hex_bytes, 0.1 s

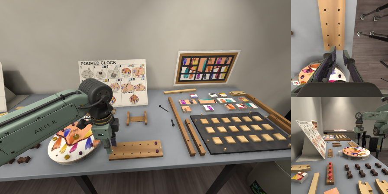R -139 420 283, -1 100 0, 6 0 -100, 20. Base. Camera 1363, 0 55 83, 100 0 0

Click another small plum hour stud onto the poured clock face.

92C7F18018018037E1D54800800800
